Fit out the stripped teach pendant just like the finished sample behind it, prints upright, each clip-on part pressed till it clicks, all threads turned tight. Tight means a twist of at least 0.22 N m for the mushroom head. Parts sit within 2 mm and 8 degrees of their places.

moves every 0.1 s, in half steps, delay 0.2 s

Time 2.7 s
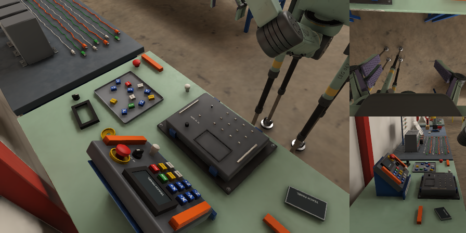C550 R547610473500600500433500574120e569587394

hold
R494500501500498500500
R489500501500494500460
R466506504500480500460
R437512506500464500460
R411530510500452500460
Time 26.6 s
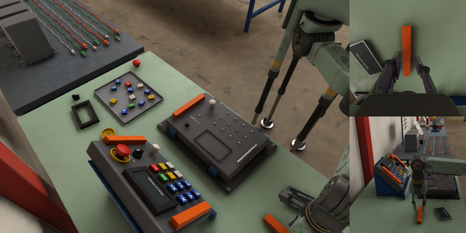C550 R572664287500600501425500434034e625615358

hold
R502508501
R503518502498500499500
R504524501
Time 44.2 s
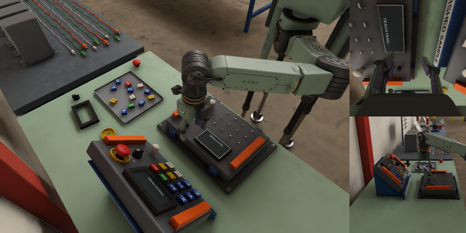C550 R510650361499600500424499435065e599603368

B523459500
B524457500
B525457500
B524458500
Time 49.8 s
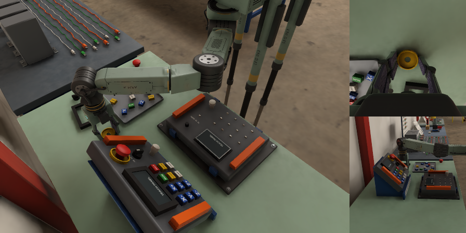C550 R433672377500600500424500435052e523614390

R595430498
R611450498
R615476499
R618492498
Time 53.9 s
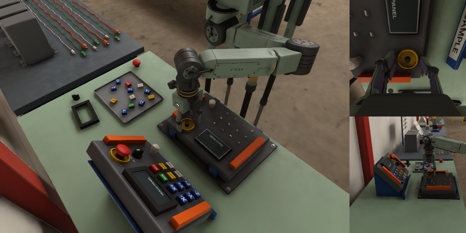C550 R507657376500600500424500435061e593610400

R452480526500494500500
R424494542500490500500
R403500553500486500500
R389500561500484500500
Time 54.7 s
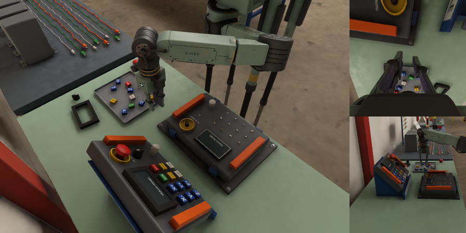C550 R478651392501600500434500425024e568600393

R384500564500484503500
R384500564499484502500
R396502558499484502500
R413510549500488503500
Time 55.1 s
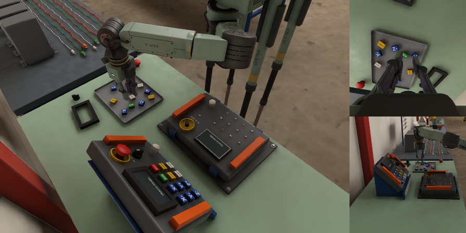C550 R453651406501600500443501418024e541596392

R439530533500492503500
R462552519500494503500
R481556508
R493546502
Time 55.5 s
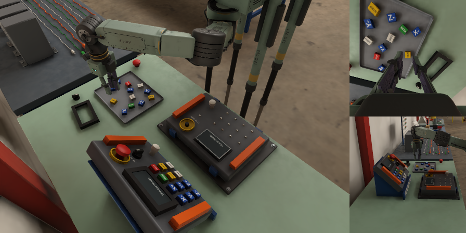C550 R433655417501600500452500412024e521596395

R498528499
R500514500500500500500
hold
hold
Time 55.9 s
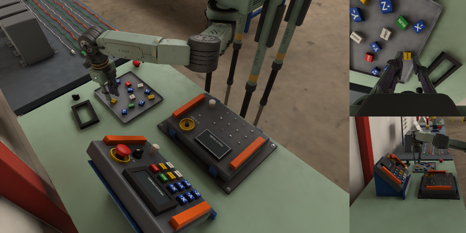C550 R431664418500600500453500412024e518600394

hold
R503508500500500500503
R503518500
R503522500
R500522500
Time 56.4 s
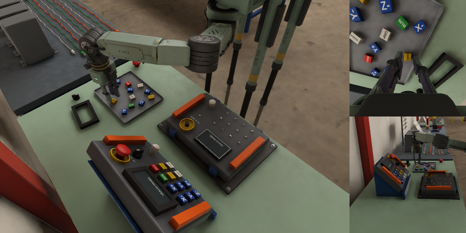C550 R432665418500600500453500412027e518601394

R500518500
R500514500
R500510500
R500506500
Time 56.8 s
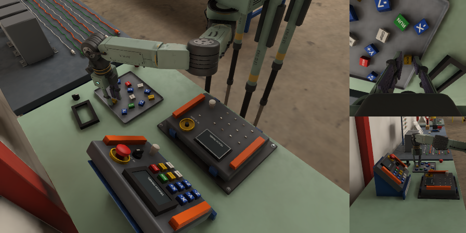C550 R432670418500600500453500412027e518603394

hold
R500502500
hold
R500500500
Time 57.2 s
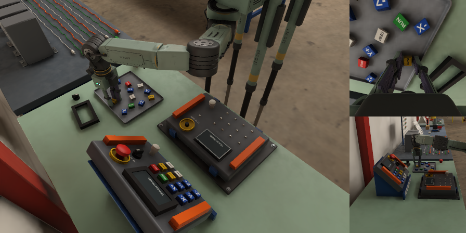C550 R432671418500600500453500412027e518604393

R500498500500500500472
hold
R502500501
hold
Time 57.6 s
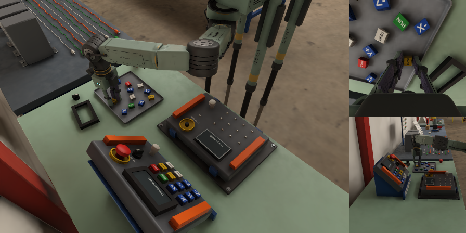C550 R432671418500600500453500412026e518604393

hold
hold
R506482495
R520460488500502500500
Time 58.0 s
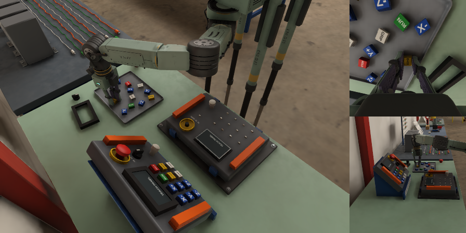C550 R432671418500600500453500412019e518603393

R548434471500506500500
R574422457500508500500
R596432445500510500500
R611454439501512498500
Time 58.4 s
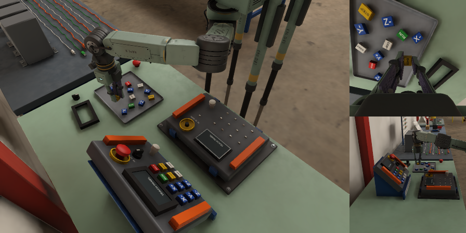C550 R439660414499600500450499413019e525600393

R619476438501512498500
R621492442501512498500
R621500449500512497500
R624502452500512497500
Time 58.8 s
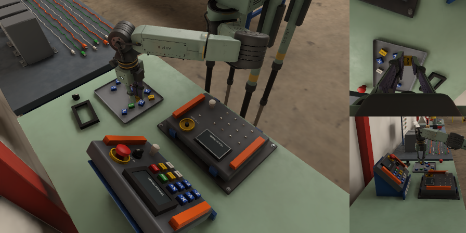C550 R463651401499600500443499418019e550596391

R626502456501514498500
R624502462501514498500
R627502464500512497500
R630502467500512497500
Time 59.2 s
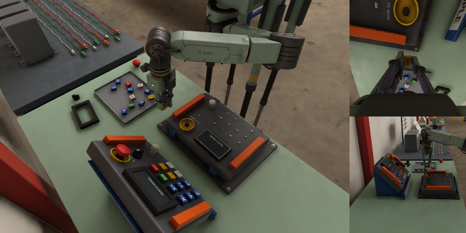C550 R489652392499600500435499424019e577601395

R627502474501512498500
R626502479501512498500e595504577
R616500484500512497500e584492581
R601500490500510497500e564504568
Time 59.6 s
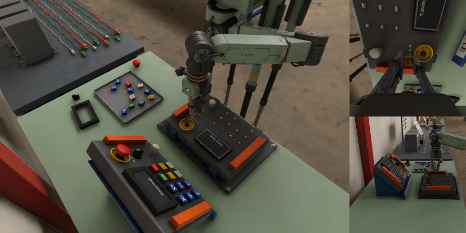C550 R514652386499600500429499429019e601607407

R572502493501506498500e543510546
R544502496501504498500e524492534
R521508499e510480523
R508514499e505484514
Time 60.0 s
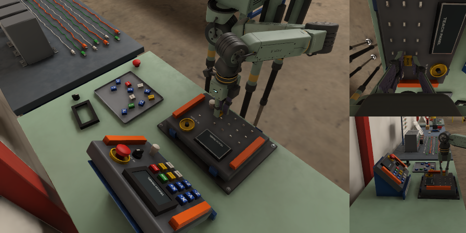C550 R536652383499600500424499435019e616608422

R501518498e502496504
R500518500e502504501
R499514502
R500506500
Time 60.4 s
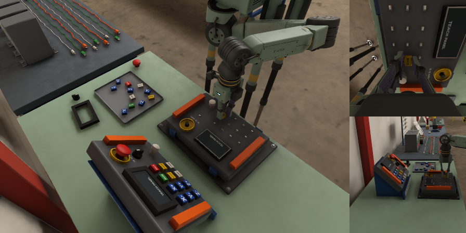C550 R538655383500600500424500435019e617605425

hold
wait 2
R500504500
R501508498
R501510498
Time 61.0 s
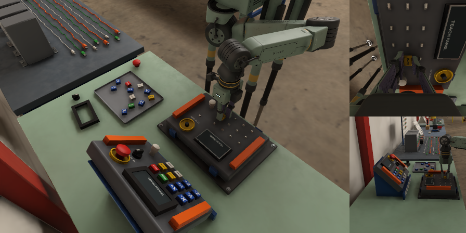C550 R538656383500600500424500435019e617606425

R500510500
R500512500
R500518500
R500524500
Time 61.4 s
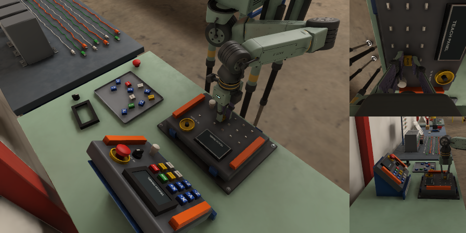C550 R539658383500600500424500435019e618607425

R500530500
hold
R500530500
hold
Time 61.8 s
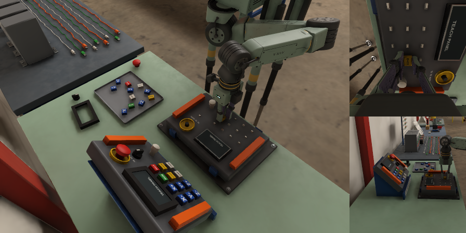C550 R539658383500600499424499435019e618607425

hold
R500506497
R498500499
R500498500
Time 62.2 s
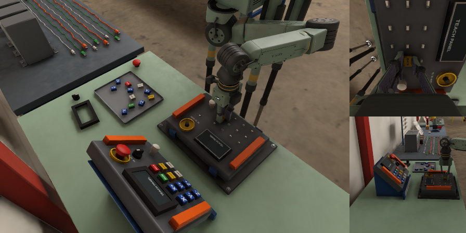C550 R538660383500600499424500435019e618607425

hold
hold
R500496497
R500492497
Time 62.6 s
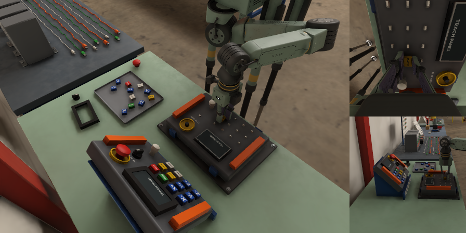C550 R538659383500600500424500435019e618607425

R501490498
R500490500
R500490500
R500492500
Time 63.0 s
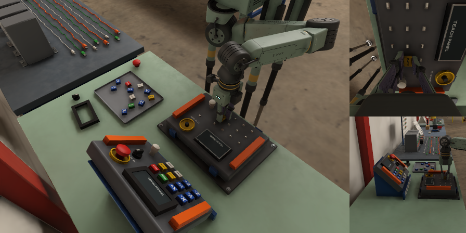C550 R539658383500600500424500435019e618607425

R500496500
hold
hold
hold
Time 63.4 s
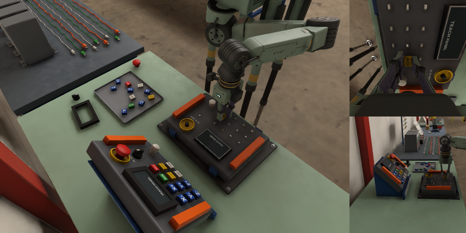C550 R538656383500600500424500435019e618606425

hold
R499504502
R499508504
R499510504
R500512500
R500514500
R500514500
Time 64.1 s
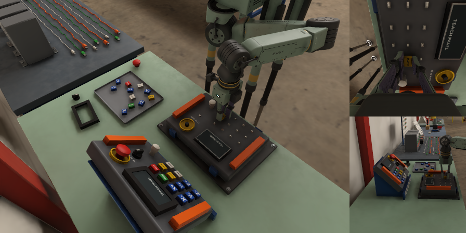C550 R538657383500600500424500435019e618607425

R499516502
R499518502
hold
hold
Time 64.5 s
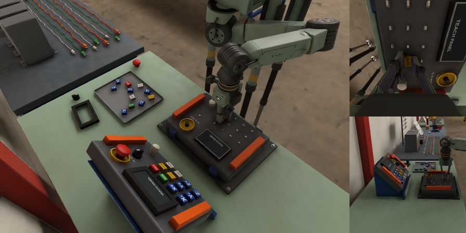C550 R538660383500600499424500435019e618607425

hold
R499508502
R499498502
hold
R499498502
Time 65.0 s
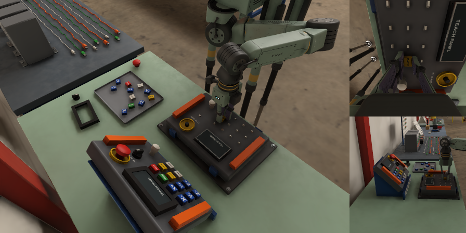C550 R538660383501600499424500435019e618607425

hold
hold
R499496502
R499492502
R499488502
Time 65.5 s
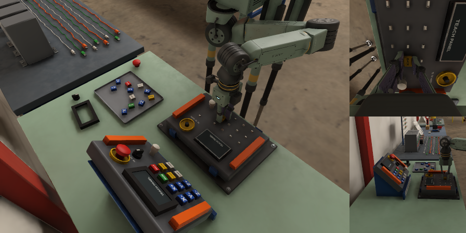C550 R538659383500600499424500435019e618607425

R499488502
R500490500
R500492500
hold
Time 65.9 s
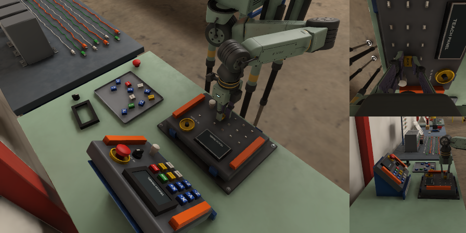C550 R538657383500600500424500435019e618607425

R500498500
hold
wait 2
R501504498
R500508497
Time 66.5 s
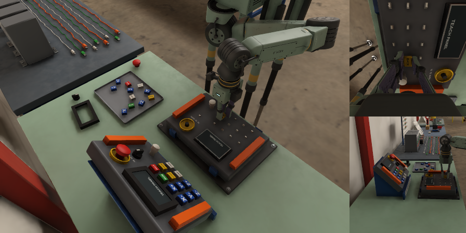C550 R538656383500600500424500435019e618606425

R498512499
R500512500
R502514501
R500516500
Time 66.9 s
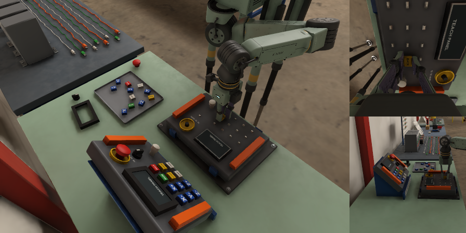C550 R538658383500600500424500435019e618607425

R499518502
R499520502
hold
hold
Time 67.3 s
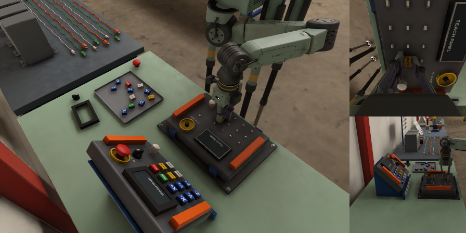C550 R538660383500600499424500435019e618608425

hold
R500512500
R500504500
R499500502
R499498502
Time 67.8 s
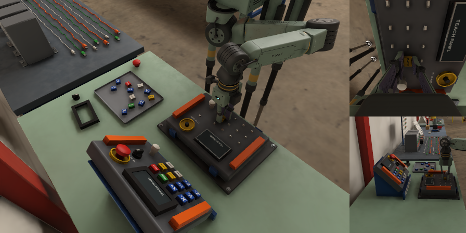C550 R538660383501600499424500435019e618608425

hold
R500498500
hold
hold
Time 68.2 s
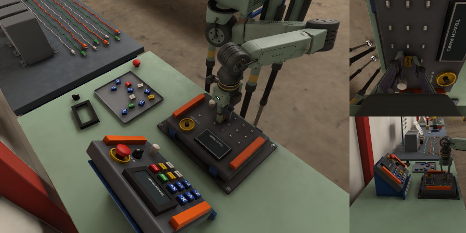C550 R538659383500600499424500435019e618608425

hold
R499496502
R499492502
R499490502
R500490500
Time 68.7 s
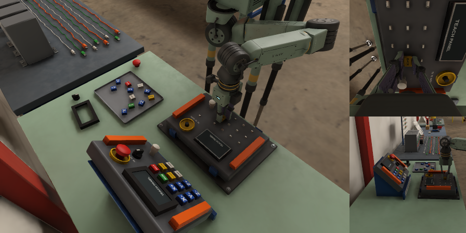C550 R538659383500600500424500435019e618607425

R501490498
R501492498
hold
R500498500
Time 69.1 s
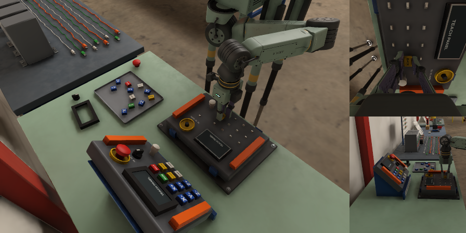C550 R538656383500600500424500435019e618607425

hold
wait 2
R500506500
R497510500
R497512500500502500500
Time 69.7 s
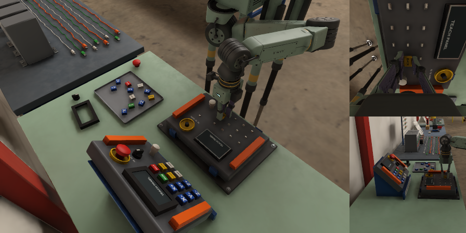C550 R538656383500600500424500435019e618606425

R500512500
R502512501
R502512501
R500518500
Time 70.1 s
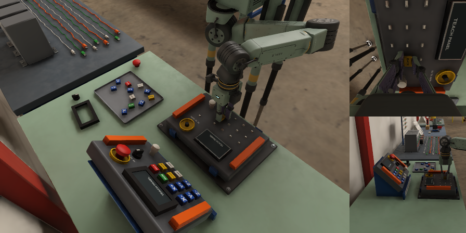C550 R538658383500600500423500436019e618607425

R500524500
R500530500503500500500
R502534501
hold
